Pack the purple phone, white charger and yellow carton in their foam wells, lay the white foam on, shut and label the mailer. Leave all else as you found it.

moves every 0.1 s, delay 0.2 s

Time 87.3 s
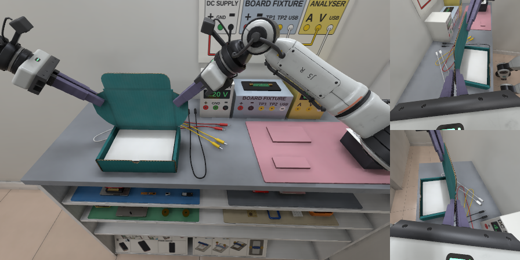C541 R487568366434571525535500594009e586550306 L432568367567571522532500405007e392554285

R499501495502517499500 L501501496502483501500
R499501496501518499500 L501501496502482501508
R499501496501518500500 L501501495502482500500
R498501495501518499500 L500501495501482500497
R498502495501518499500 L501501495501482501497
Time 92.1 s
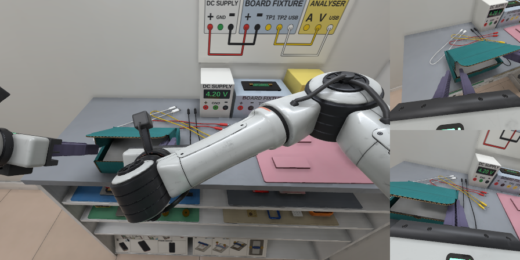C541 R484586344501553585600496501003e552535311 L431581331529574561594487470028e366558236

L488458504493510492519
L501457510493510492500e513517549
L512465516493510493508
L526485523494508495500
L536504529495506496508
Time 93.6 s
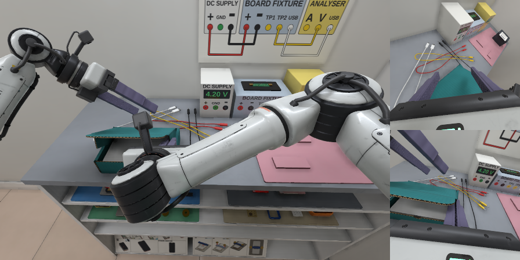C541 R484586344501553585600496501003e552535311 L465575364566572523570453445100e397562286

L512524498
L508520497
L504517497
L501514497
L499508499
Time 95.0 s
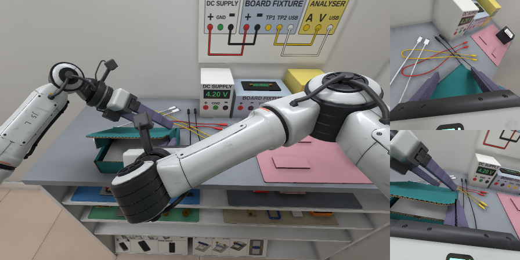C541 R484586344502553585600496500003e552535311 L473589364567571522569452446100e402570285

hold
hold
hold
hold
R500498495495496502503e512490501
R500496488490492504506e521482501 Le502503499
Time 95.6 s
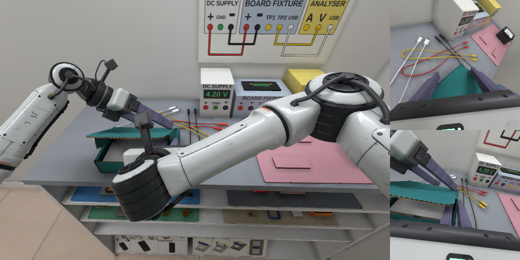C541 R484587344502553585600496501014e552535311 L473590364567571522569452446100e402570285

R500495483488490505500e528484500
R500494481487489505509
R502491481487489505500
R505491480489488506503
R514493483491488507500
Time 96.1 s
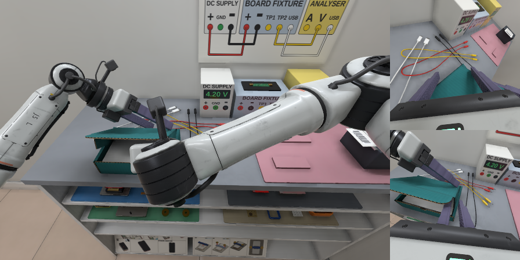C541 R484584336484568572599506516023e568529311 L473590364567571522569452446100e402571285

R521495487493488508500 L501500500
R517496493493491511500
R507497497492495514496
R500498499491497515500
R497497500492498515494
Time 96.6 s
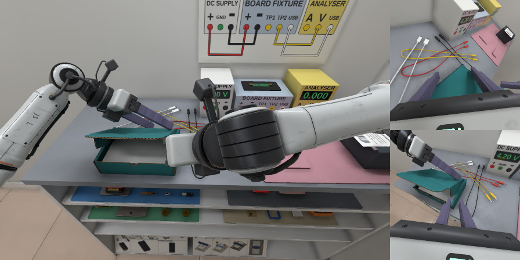C541 R491581329462573557592523532026e590532306 L473590364567571522569452446100e402571285

R496497501492499515500
R496497500491499515500e523512485
R497496500491498515500e522510484
R497496500492498516500e519510484
R496497501492498516500e516514485
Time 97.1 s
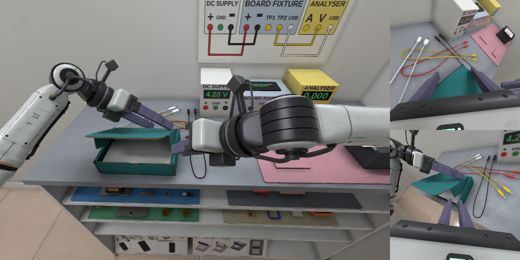C541 R490579329438566542578555529020e608542296 L474591364567571522569452446100e402571285

R497495501492498516505e515511485
R497495500491499515500e513509487
R497496500491499515504
R497495500492498516500
R498495501492498516500
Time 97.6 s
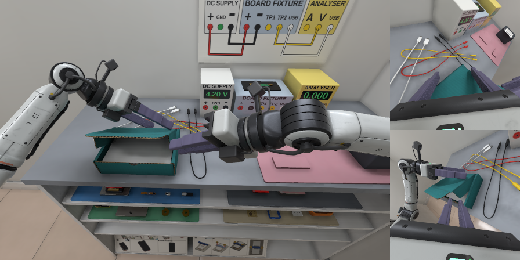C541 R488576329420551531558579520025e615547288 L473590364567571522569452446100e402570285

R498494500492498515500
R497494500492498515500
R498494501491499515500
R498494502491499516503
R498494501492498516500
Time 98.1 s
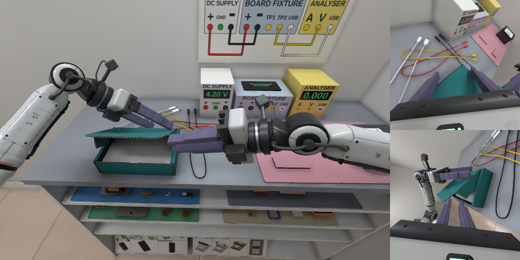C541 R487573329407529522532595508024e618554283 L473590364567571522569452446100e402571285

R498494501492498516505
R499494501492499515500
R499495501493499513500
R500497500
R500499500499500503500
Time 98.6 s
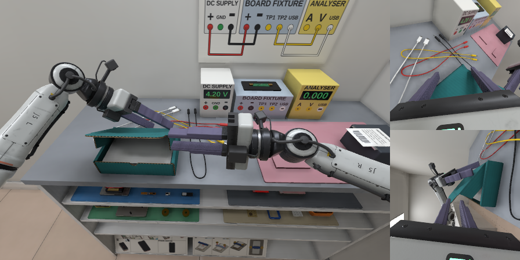C541 R486570330402505517504600492029e614574276 L473590364567571522569452446100e402571285

R500499500500500501500
hold
R498500500
R493500499500498500500
R487499499500496500500
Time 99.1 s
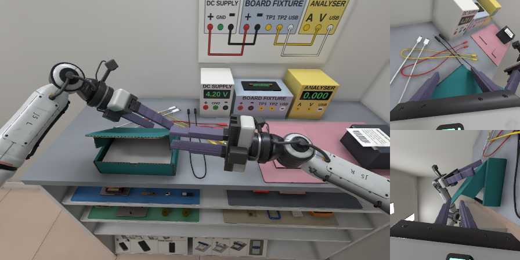C541 R486569331401501516499600490029e613576276 L473590364567571522569452446100e402570285

R482500499500495500500
R479500499499494501478
R480500499499494501500
R484499499500496500500
R491499499500498500500
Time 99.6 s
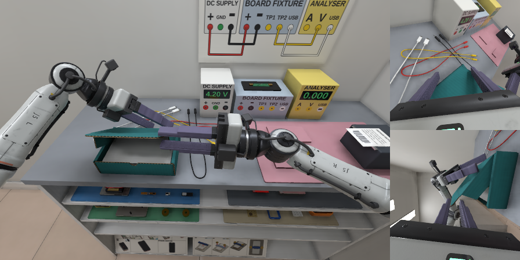C541 R479569330400500509499599490029e607578281 L473590364567571522569452446100e402570285

R497501499501499500500
R500503499506500500500
R500505499512500500500
R500507498516500499500
R500508498518500499497
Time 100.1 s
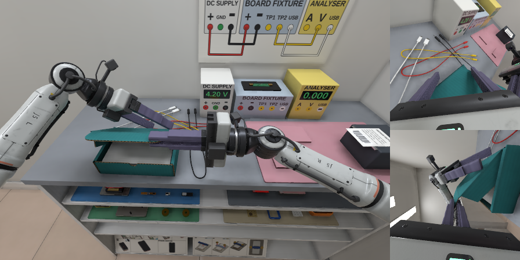C541 R474570329400500504499600492008e603579284 L473590364567571522569452446100e402570285

R500508499518500499500
R500507499518500499504
R500508500518500500500
R500509501518500500500
R500508502517500499500
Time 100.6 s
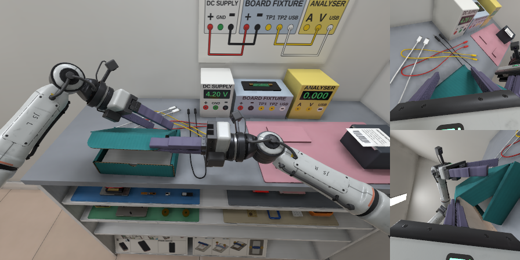C541 R474574329400500504501596526003e600585280 L473590364567571522569452446100e402571285

R500507503517501499500
R500506503516501500497
R500506503514500500500
R500504503509500499500
R500501502503500500507
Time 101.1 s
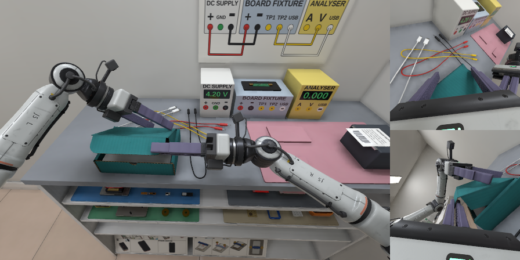C541 R474578329400499504502584555006e598589278 L473590364567571522569452445100e402571285

R500499499501500500500
hold
hold
hold
hold
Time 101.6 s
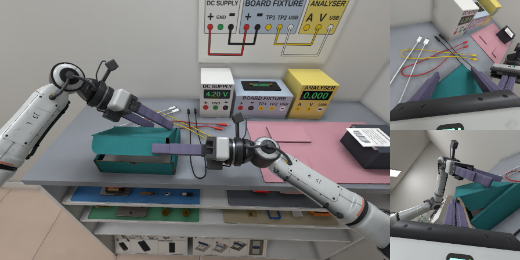C541 R474578330400500504502581559005e597589278 L473590364567571522569452445100e402570285

R500500500500500500520
hold
hold
hold
hold
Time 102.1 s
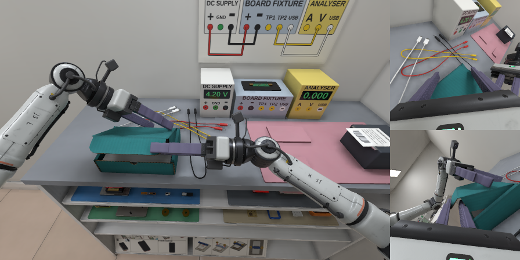C541 R474578330400500504502581559025e597589278 L474590364567571522569452445100e402570285

hold
R500495498494500500506
R501490496489500500508
R509490496490500500500
R519494496494500500507
R524498495499501498500
R522503493503503495493
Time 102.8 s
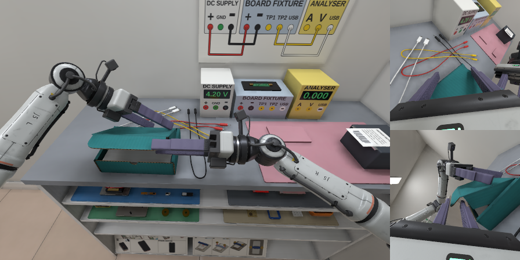C541 R478575328400500505502588547033e603586277 L474590364567571522569452446100e402570285

R512507489506505491500
R502509486507507489494
R498507487507507489500
R498506489506506490500
R498506489506505491494
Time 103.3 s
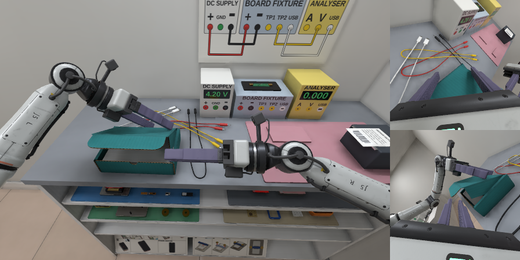C541 R484578322402515515521581554020e615574275 L474590364567571522569452446100e402570285

R497505488506505491500
R497505488505505491500
R497505491505506491496
R496505492506507489500
R494503493508508488500
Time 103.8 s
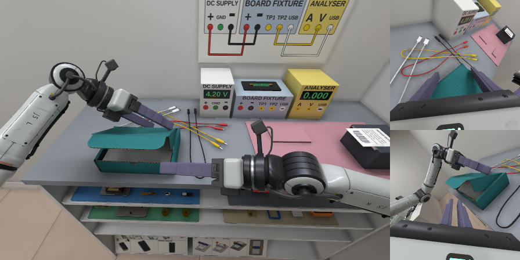C541 R482581316408529527540570560010e616571277 L473590364567571522569452446100e402570285

R492500496509509487500
R491498499509509487500
R489496501508509487500e457507530
R487494503508508486503e450501534
R486492505508508486503e445496533
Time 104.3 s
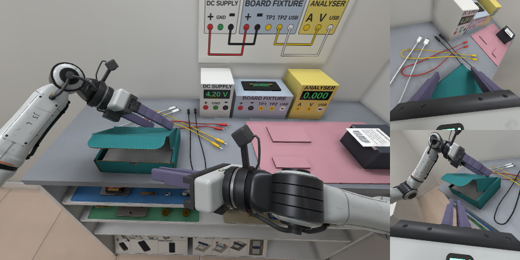C541 R478581314423544546563548560010e599580286 L473590364567571522569452446100e402570285

R486493505508509486491e442492530
R486493504508509486500e442486528
R486492504508508486500e444476526
R485491504508508486500e447466524
R484491505508508487500e449460519
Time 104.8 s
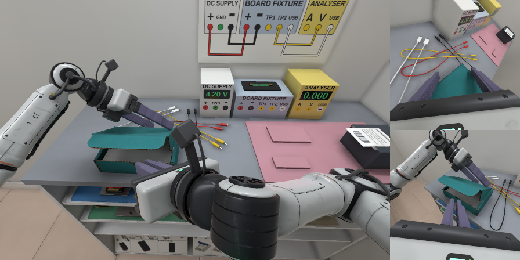C541 R470576316444552564581520555000e569574302 L474590364567571522569452446100e402570285

R480492507507507489500e456457515
R476495508505505492500e464460510
R476497509e476468505
R479499508e487477503
R488500505e494488501
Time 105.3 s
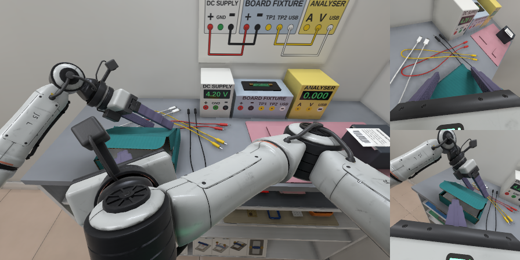C541 R458573320461553576589500546000e547553309 L474590364567571522569452446100e402570285

hold
hold
R500500500500500500500
hold
R500500501
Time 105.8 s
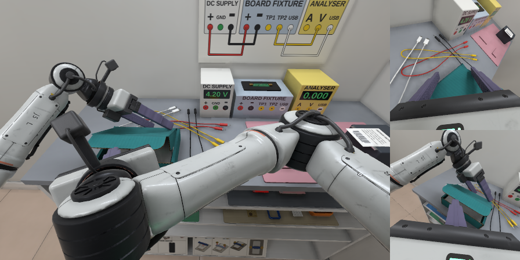C541 R455573322461553575589500546000e545550309 L473590364567571522569452446100e402571285

R501501506e505496502
R501502510e508493503
R501503511e508491503
R501505510e508490503
R502509510e508489503
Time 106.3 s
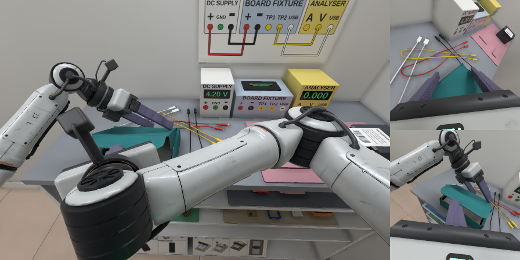C541 R455573324461553575589500546000e547549309 L473590364567571522569452446100e402571285

R502512511e508488503
R502513512e505487502
R503513513e505486502
R503513514
R503511514
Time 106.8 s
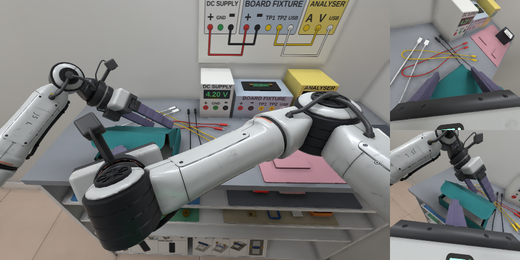C541 R455578328460553575588501547000e550543311 L474589365567570523569452446100e402570285

R503507511
hold
hold
hold
hold
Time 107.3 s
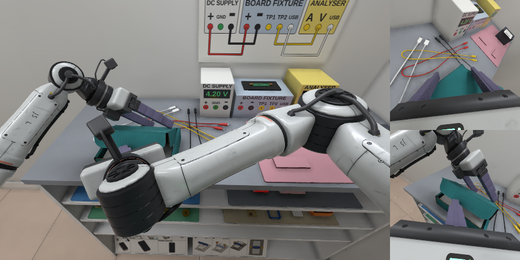C541 R455582332460553575588501547000e551541311 L474589365567570523569452446100e402570285

R505502505 L500503498501502501500
R506504507 L500503497501504502500
R506507507499501499500 L500504497502505502500
R504509506498501499500 L500505497503504502500
R503511504497501498500 L499506496503504503500
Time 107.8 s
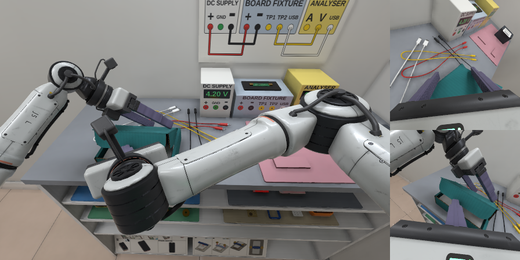C541 R456583333460553574588501547000e553542311 L474588364568570522567453442100e402570285

R503511502497501497500 L499506496503505503500
R503510502495501497500 L499506496503505503500
R503509503494501496500 L499506497
R503507504492502495500 L499506497501502502500
R503506503491502494500 L499505498501502502500
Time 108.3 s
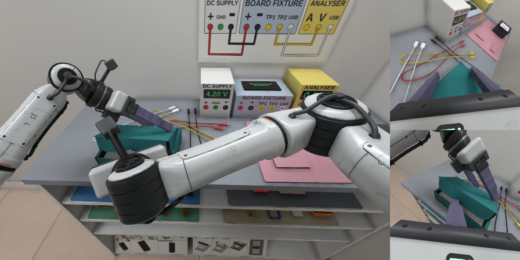C541 R457587333461560570588501548000e553543311 L474589363568570522564458436100e402571284

R503505503490501494500 L499505498501502502500
R502505503490501494500 L499505498501503502500
R502506503490501495500 L499506497502504502500
R502506501491501495500 L498507496503505503500
R502507500493500495500 L498509496504506504500
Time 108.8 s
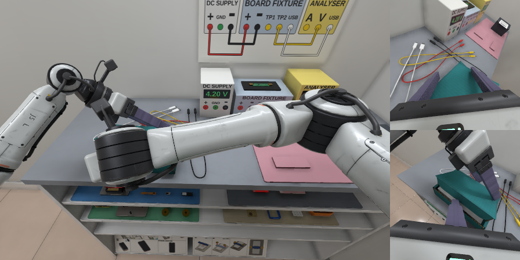C541 R457590333469575558588501547000e551541311 L473589363569570522562461432100e401571284

R501507499494500496500 L498511495505506504500
R501506499494500497500 L498512494504506505500
R500505499495500498500 L497514494503506505500
R500504500497500499500 L498516495502505505500
hold
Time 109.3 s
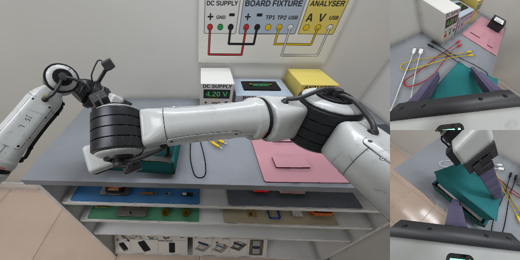C541 R457592332474583549588500547000e549541311 L473587362570568522557467425100e400571283

hold
hold
L499515497497500505500
L499514499494498504500
L500512501494497503500
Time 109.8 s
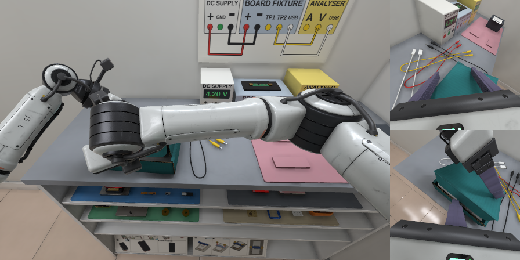C541 R457592332474584548588501547000e549541311 L473588362570568522557465426100e400571283

R500500501 L500509502494497502500
R500497499 L501507502494497502500
R500493495 L501504502495497502500
R499491491e497492500 L500502502497497501500
R499491487e493492499 L500502502498497501500
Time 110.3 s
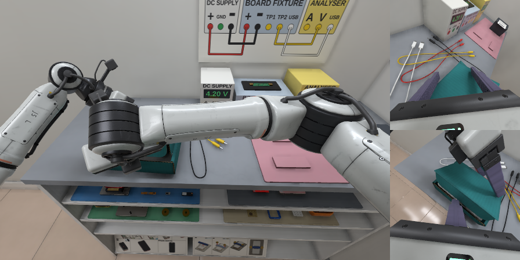C541 R457591331474584548588501547000e549541311 L474589363569570518561456434100e402570285

R499492483500500499500e493493499 L500502502498497501500
R498492482501499499514 L500500502497497500500
R498494484503495498507 L500499502497497500500
R499496488506491496509 L501499502498497500500
R500499493508488493500
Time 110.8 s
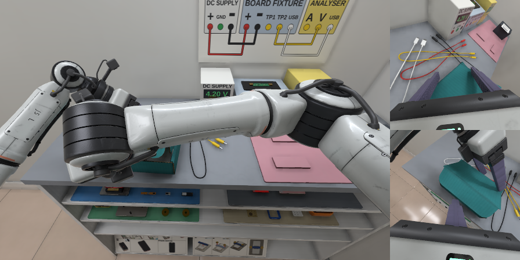C541 R457587322474583549587498549000e546537310 L473590364568571518565453441100e403569286

R499501497509487492503
R499502498509486493500
R499502499510485493514
R499502499510486493500
R499501498510486493517
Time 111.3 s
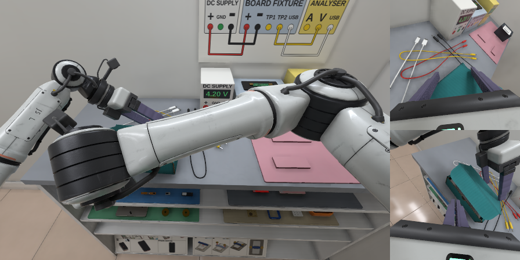C541 R456587320472578556573480565004e545534310 L474590365568571519566452443100e404569286

R499501498509486492500
R499501499509486492505
R499501498510486493500
R499501498510485493504
R499502498509485493500
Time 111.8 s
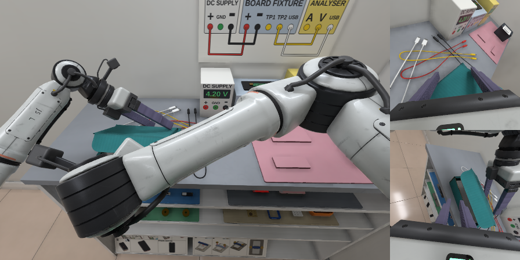C541 R456587319467572561549458576028e545529310 L474590365568571519566452442100e404569286

R498502498509486493505
R499501498510486493500
R499501497510486492504
R499501498509487493500
R498501498507489494500
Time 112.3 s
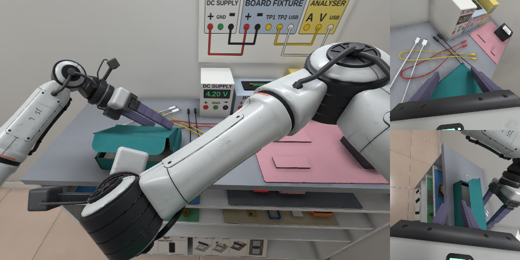C541 R455588318459565564521438576041e547525310 L474590365568571519566452442100e403569286

R500501499504493496500
hold
hold
hold
R500502506506500500503
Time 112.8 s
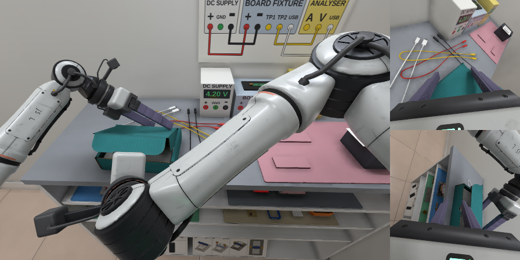C541 R455588317455562564505431572041e547522309 L474590365568571519566452442100e403569286

R500503511512500499500e486500497
R499504513514500499500e484502497
R498505514513500500495e487504498
R499507514508500500500
R500508513
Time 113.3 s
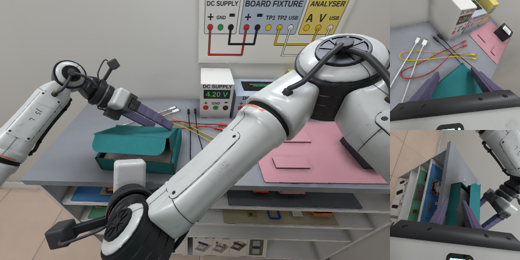C541 R454590323455550574505418558044e542524308 L474590365568571519566452442100e403569286

R499508512500500500505
R499508513
R499508513
R500508512499500500500
R500507509497500500500
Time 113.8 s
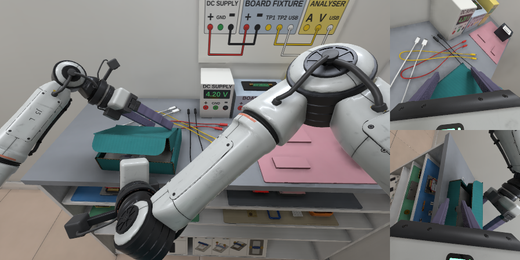C541 R454594329455548575505417556039e543526309 L474590365568571519566452442100e403569286

R500506506494500500500
R500505505492500500500
R500504504492500501500
R500502502495500501500
hold
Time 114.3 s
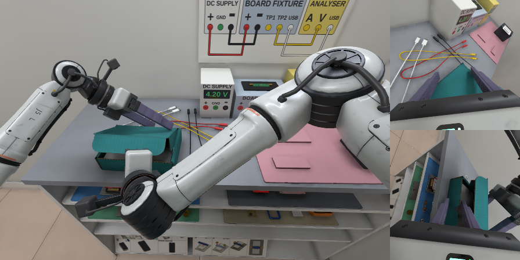C541 R454598334456555571505423563039e546527310 L474590365568571519566452442100e403569286

hold
R500501500
R500502500499500500500
R500503500
R500504500499500500500
hold
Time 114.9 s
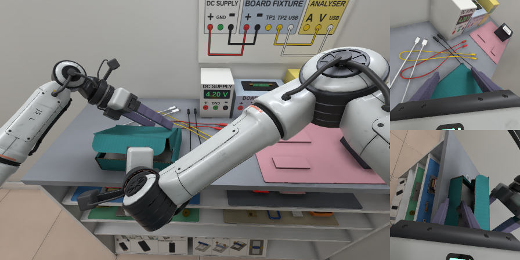C541 R454598334455557569505425566039e548527310 L474590365568571519566452442100e403569286

hold
R499503501
R498503501
hold
hold
R499503500
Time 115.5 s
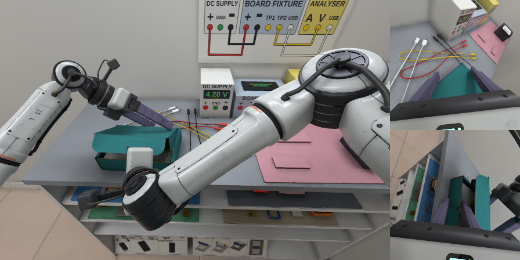C541 R453599334455557569506425566039e547528310 L474590365568571519566452442100e403569286

hold
hold
hold
R498503500
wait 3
R499502500
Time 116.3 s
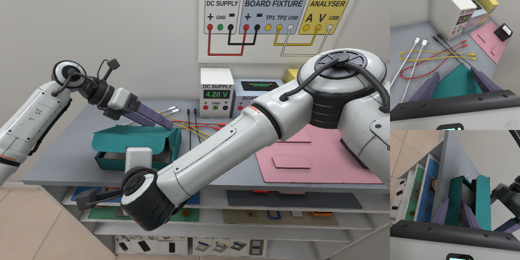C541 R453599334455557569506425566039e547528310 L474590365568571519566452442100e403569286

R499500500
R499499500500499500500
R500498500
R501498500501500500500
R500498500
hold
